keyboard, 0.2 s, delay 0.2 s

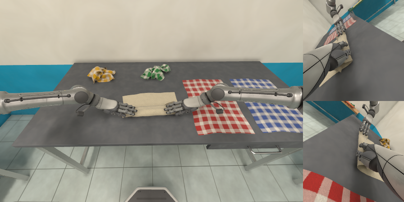R 191 583 405, -11 99 1, -99 -11 8, 40, tips 30 104 101, 29 155 104, 5 167 109, -19 156 105. L -201 584 394, 11 99 1, -99 11 -10, 40, tips 30 -105 101, 29 -155 104, 5 -168 108, -19 -156 105. Base. Head 0 48. Camera 1387, 0 75 67, 100 0 0

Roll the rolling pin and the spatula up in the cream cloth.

R> s11 middle 0 0 -1 L> s11 x1
